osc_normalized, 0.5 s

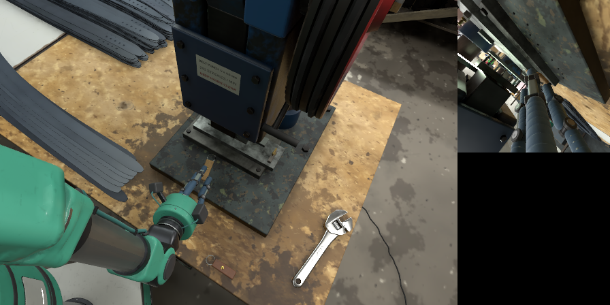R 590 249 123, 48 76 -43, -24 -36 -90, 28. Camera 555 -105 858, 15 49 -86, 97 -23 4

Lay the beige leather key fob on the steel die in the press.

[0.054, 0.169, 0.023, -0.007, -0.005, -0.290, 0.66]
